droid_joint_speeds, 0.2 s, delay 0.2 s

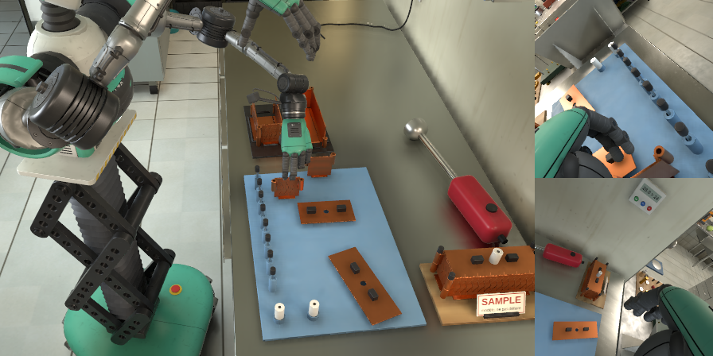R joints 123 34 -73 83 -96 103 -132, 480 -131 577, 0 0 -100, 100 0 0, 96, tips 15 -12 123, 21 106 124, 4 106 125, -13 107 122, -28 104 102. L joints 62 43 -72 91 91 -57 -37, 485 83 107, -1 0 -100, -25 97 0, 31, tips 15 -24 124, 24 -70 126, 6 -70 125, -10 -41 66, -21 -40 59. Torso joints 386. Base. Camera 596 -900 990, -12 72 -68, 98 18 1

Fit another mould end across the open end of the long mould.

[0.00, -0.01, 0.00, 0.00, 0.00, 0.00, 0.00, 0.00, 0.000, 0.000, 0.000, 0.000, 0.000, 0.000, 0.000, 0.000, 0.000, 0.000, 0.000, 0.000, 0.000, 0.000, 0.000, -0.03, -0.01, 0.00, -0.03, 0.00, 0.02, -0.03, 0.71, -0.001, -0.010, 0.005, -0.001, 0.017, 0.000, 0.000, 0.013, 0.000, 0.000, 0.000, 0.000, 0.000, 0.000, 0.000, 0.000, 0.000, 0.000, 0.00]
